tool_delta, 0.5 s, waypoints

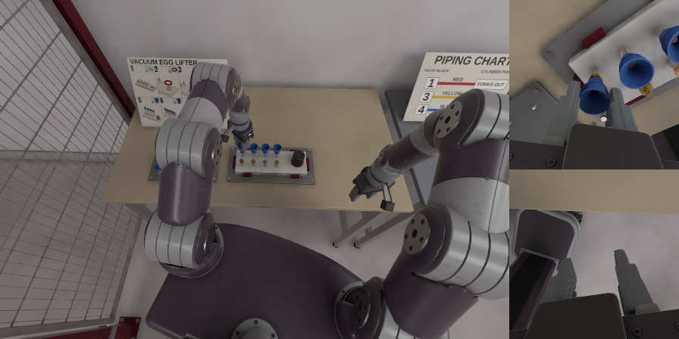R 347 720 311, 0 100 0, 98 0 19, 44. L -53 783 559, 0 100 -1, 68 0 -73, 31. Base. Camera 893, 0 87 49, 100 0 0

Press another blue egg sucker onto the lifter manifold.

R499500500500500500500 L500501519500500500490 B500500500
